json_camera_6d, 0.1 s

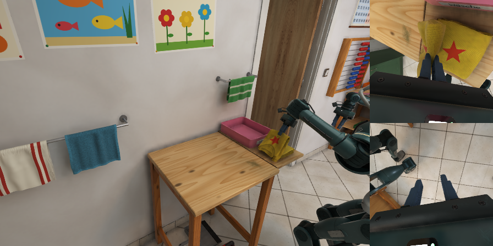R 1041 17 1425, -25 89 38, -12 -42 90, 40. L 609 69 1321, -49 86 13, 73 32 60, 5. Base. Camera 762, 1 -90 -43
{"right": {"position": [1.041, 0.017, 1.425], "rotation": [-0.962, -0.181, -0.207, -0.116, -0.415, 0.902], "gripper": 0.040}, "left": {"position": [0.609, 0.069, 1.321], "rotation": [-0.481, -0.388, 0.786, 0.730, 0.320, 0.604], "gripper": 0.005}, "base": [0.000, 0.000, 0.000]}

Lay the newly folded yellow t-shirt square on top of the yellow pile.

{"right": {"position": [1.040, 0.017, 1.424], "rotation": [-0.962, -0.180, -0.207, -0.116, -0.416, 0.902], "gripper": 0.040}, "left": {"position": [0.624, 0.079, 1.335], "rotation": [-0.480, -0.391, 0.785, 0.670, 0.415, 0.616], "gripper": 0.000}, "base": [0.000, 0.000, 0.000]}
